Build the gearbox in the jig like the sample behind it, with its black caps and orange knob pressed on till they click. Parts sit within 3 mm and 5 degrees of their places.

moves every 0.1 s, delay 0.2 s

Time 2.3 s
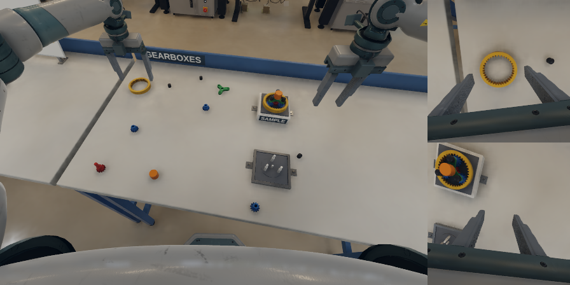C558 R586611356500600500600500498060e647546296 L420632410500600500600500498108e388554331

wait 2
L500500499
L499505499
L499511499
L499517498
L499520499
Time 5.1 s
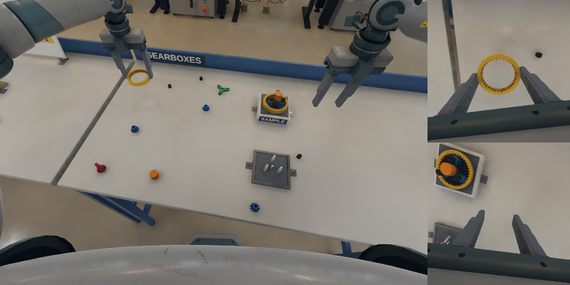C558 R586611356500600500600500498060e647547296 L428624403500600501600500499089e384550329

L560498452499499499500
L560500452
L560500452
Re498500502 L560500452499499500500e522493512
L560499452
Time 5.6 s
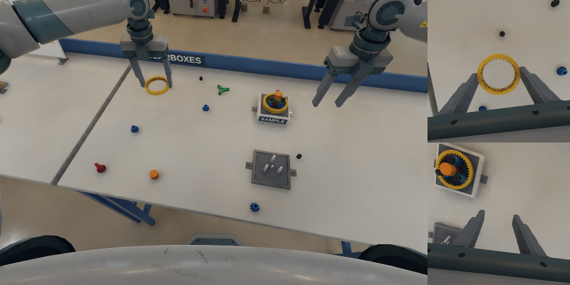C558 R586611356500600500600500498060e647547296 L451623386500600501600500501089e387550330

L560499452500499500500
L559499452499499499500
L559499452
L559500452499499499500e541500516
Re498503503 L559499452
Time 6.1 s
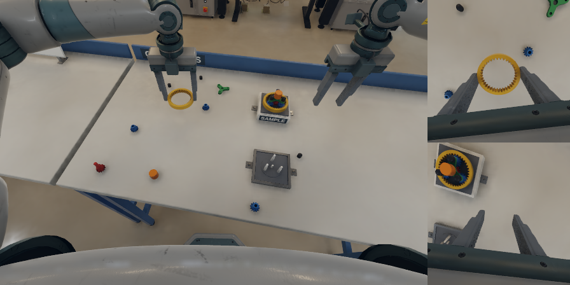C558 R586610356500600500600500498060e647545296 L474622368499600501600501502089e397547336

R499499499 L559499453500499500500
L559500452
L559499453500499499500e553500512
Re499500502 L559499453500499499500
L558499452
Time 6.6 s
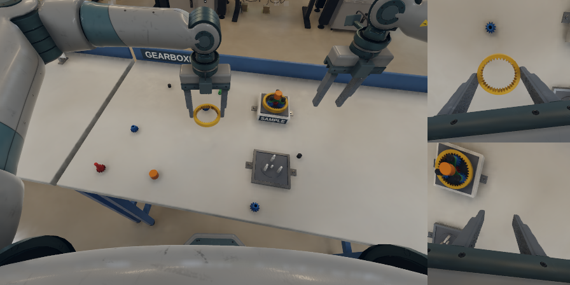C558 R586611356500600500600500498060e647546296 L495622352499600500600501503089e412548341

L558499452500499500500
L558500452
L559500453500499499500
L558500454500499499500
L555504456
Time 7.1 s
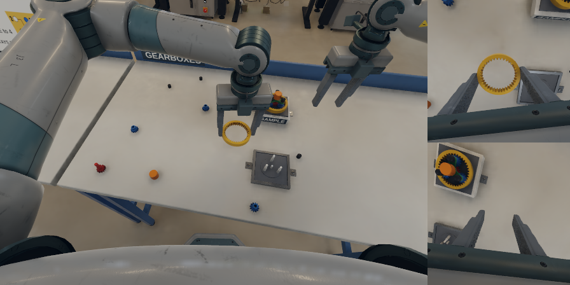C558 R586611356500600500600500498060e646547296 L521623332499600500600501505089e440547344

L549507459500499499500
L540510467
L529511475
L517509484
L508505491
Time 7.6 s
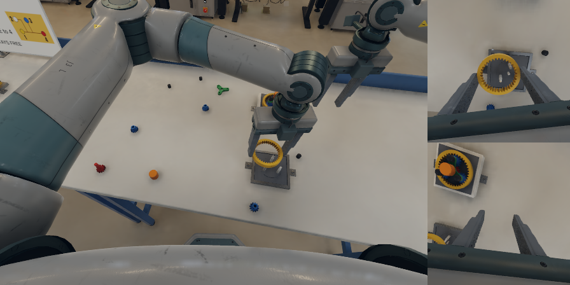C558 R586611356500600500600500498060e646547296 L540625317499600500600500506089e461550342

hold
hold
hold
L500501500500499500500
L500503500
L500510500
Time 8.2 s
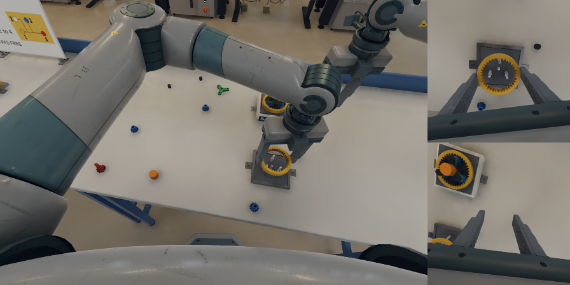C558 R586611356500600500600500498060e646547296 L544627314500600500600500506089e464552341

L499516499
L499521499
L499522498
L499520499
L499516499
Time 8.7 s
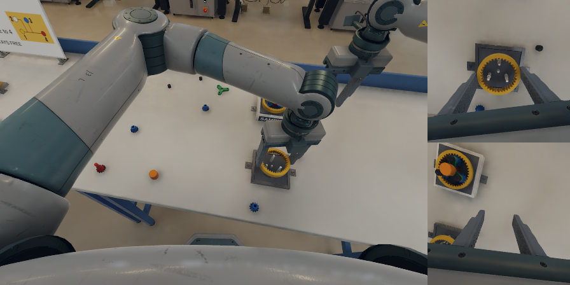C558 R586611356500600500600500498060e646547296 L544632315500600500600500507089e464554341

L499511499
L499508499
hold
hold
hold
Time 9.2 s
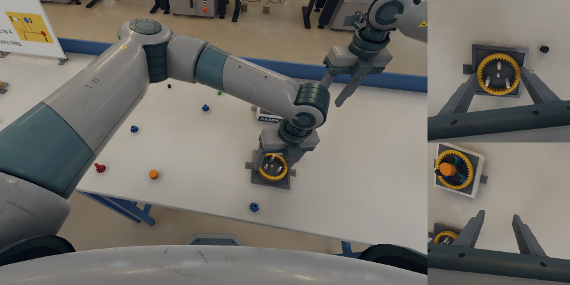C558 R586611356500600500600500498060e646547296 L544639315500600500600500507089e464559341

L499500499500500500510
hold
hold
hold
L499498499
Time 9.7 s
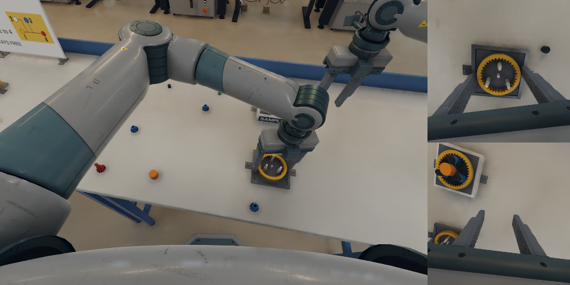C558 R586611356500600500600500498060e646547296 L544639315500600500600500507099e464559341

L499491499
L499483499
L499472499
L497465499
L488464499500499500500
Re499500501 L476468500e478478505
L458477501500498500500e461483508
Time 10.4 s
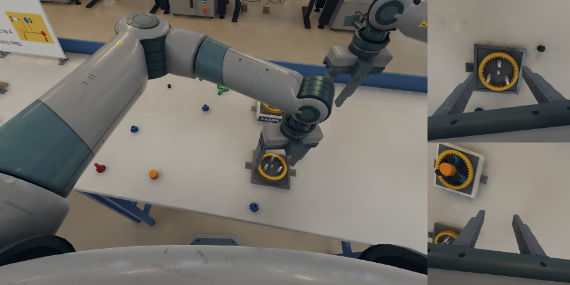C558 R586611356500600500600500498060e646547296 L544632315500600500600500507099e464555341

L442485502500497500460e445488509
Re499502501 L431492502500496500460e435493508
L425496501500496500460
L424499501500495501465
L424499501500495501500
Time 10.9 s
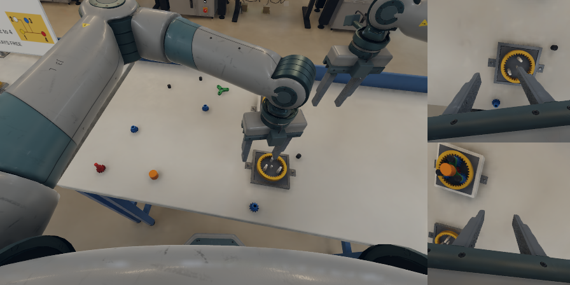C558 R586611356500600500600500498060e646546296 L526623316501600501599499510054e443548344

L423499501499495501500
L423499502499496501500
L423499502499496501500
L423500502500496501500
L423500501500495501500
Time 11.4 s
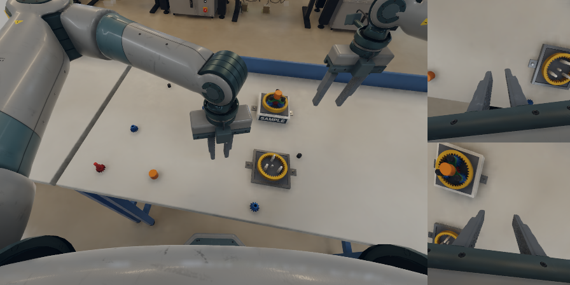C558 R586611356500600500600500498060e646546296 L497622317500600500599500516028e413547341

L423500501500495500500e415497463
L423499502500495500500
L423499503500495500500
L424499503500496501500
L424499504500496501500
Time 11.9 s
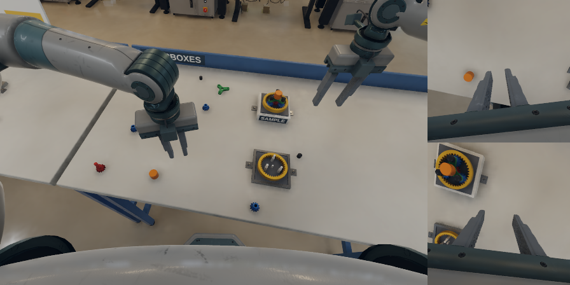C558 R586611356500600500600500498060e647546296 L467623318501600500597499523028e380547327

L424499502500496501500
L424499499500495501500
L424500493500495501500
L426501487500495501500
L430504485500496501500e455504422
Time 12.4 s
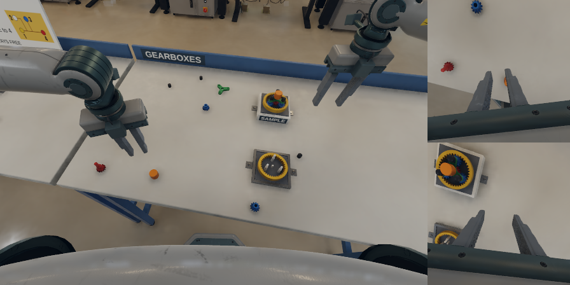C558 R586611356500600500600500498060e647546296 L438622319501600500596499528028e352548300

L437508486500496501500e464503428
L449511490
L462512494
L477509496
L489505498500499500500
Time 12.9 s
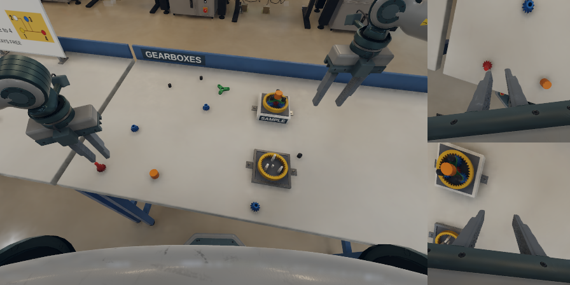C558 R586610356500600500600500498060e647546297 L413625315500600500594500533028e338549273

hold
L499500499
hold
hold
L500505499
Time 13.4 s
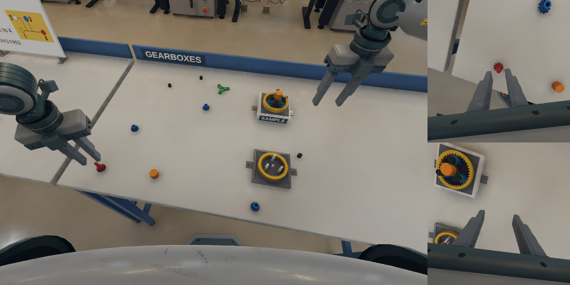C558 R586610356500600500600500498060e647546296 L409627314500600500594500534028e337550270

L500511499
L500517499
L500520499
L500519500
L500516499
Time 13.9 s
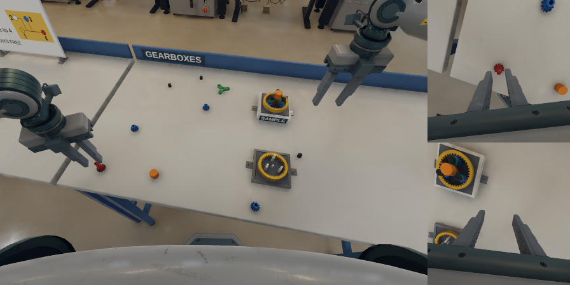C558 R586610356500600500600500498060e647546296 L409631314500600500594500534028e337551270

hold
L500505499
hold
L500500499500500500472
hold
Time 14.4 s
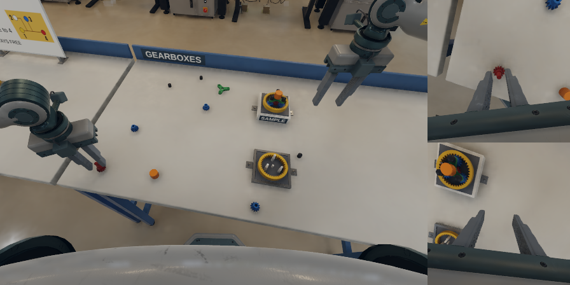C558 R586610356500600500600500498060e647546296 L409636314500600500594500534028e337553271

hold
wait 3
L501488499
L501477500
L505461501
L511453503
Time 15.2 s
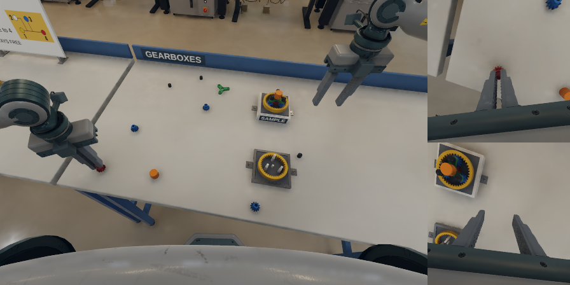C558 R586610356500600500600500498060e647546296 L409634314500600500594500534009e337552270

L527455509e513482534
L543464514e523483555
L557477517e535483572
L566489516
L570495512
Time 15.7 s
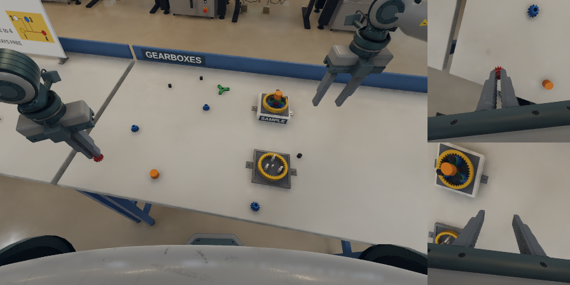C558 R586611356500600500600500498060e647547297 L417620318500600500594500534009e343547284

L572498506
L572499500
L572499495
L572499490
L572499486e571496557
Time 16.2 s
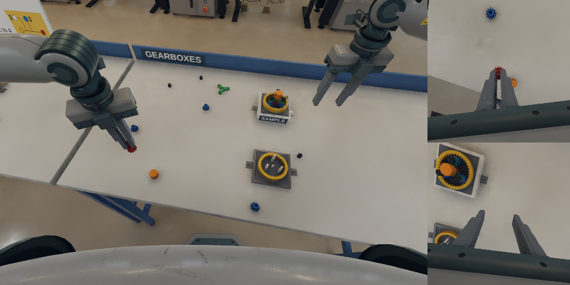C558 R586610356500600500600500498060e647546296 L444617321499600500594501534009e363544313

L571500484
L571500484
L571499486
L571499490
L571499493
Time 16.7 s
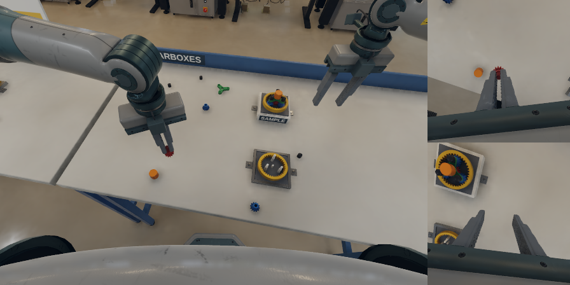C558 R586610356500600500600500498060e647546296 L472617317499600500594501534009e393542333

L572500496
L572499497
L572499497
L572499497
L571500497e572499504
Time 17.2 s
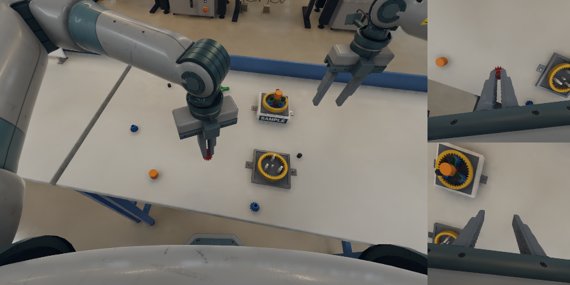C558 R586610356500600500600500498060e647546296 L500617315499600499594501534009e424542343

L571500497e571499500
L570501498e570501496
L566505498
L559508498
L547511499501500499500
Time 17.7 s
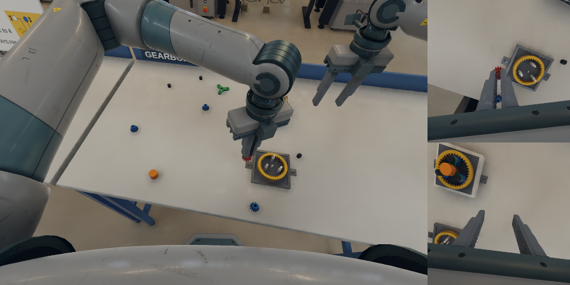C558 R586611356500600500600500498060e646546296 L528618315499600499594501534009e451543343

L535511499
L521508499
L510504499
hold
hold
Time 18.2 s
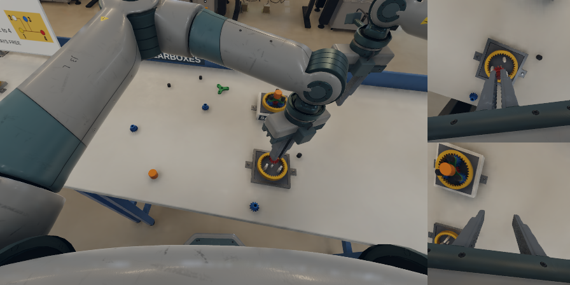C558 R586610356500600500600500498060e646546296 L544621315499600500594501534009e464545341

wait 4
L498499499
hold
hold
L498501499
L498503499
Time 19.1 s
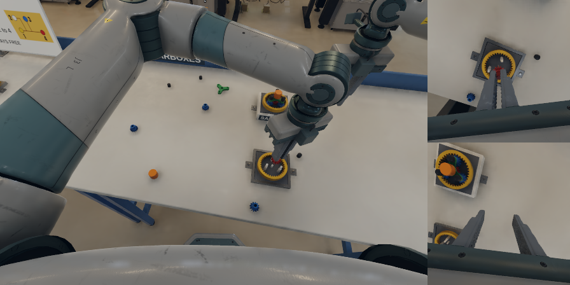C558 R586610356500600500600500498060e646546296 L544622315500600500594500534009e464546341

L498508499
L498513499
L499516499
L499516499
L499515499
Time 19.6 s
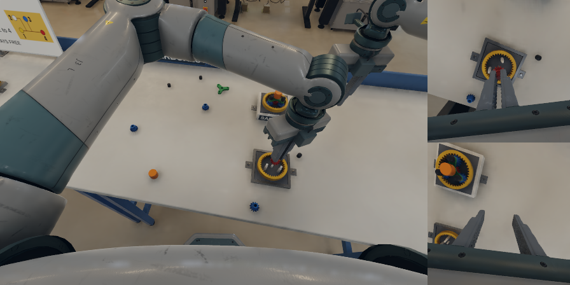C558 R586610356500600500600500498060e646546296 L544625315500600500594500534009e464548341

L499513499
L499512499
L499510499
L499508499
L499506499
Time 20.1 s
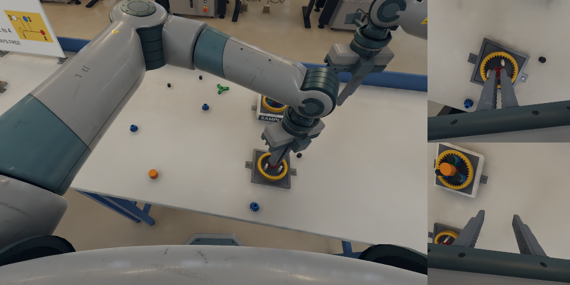C558 R586610356500600500600500498060e646546296 L544630315500600500594500534009e464552341

hold
hold
L499500499
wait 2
L499500499500499500510
L499500499500499500506
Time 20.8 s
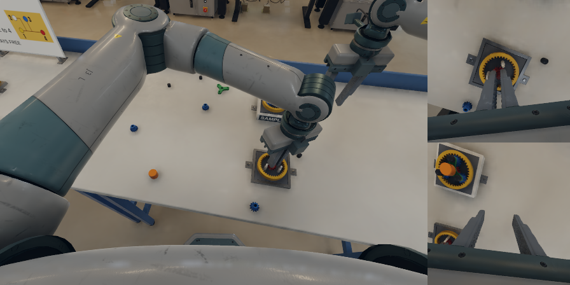C558 R586610356500600500600500498060e646546296 L544633315500600500594500534009e464553341

hold
hold
L499493499
L499483499
L499471499
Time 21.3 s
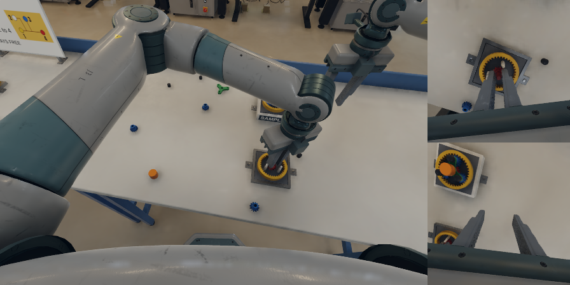C558 R586610356500600500600500498060e646546296 L544633315500600500594500535015e464553341

L499462499
L499456499
L499452499e499470499
L499454499500500500517e498471499
L499460499e500474498
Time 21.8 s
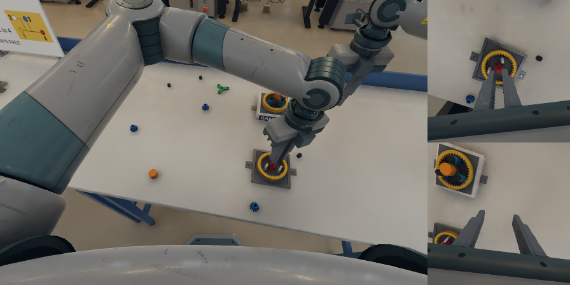C558 R586610356500600500600500498060e646546296 L544621315500600500594500535015e464545341

L499471499
hold
L499491499
hold
hold
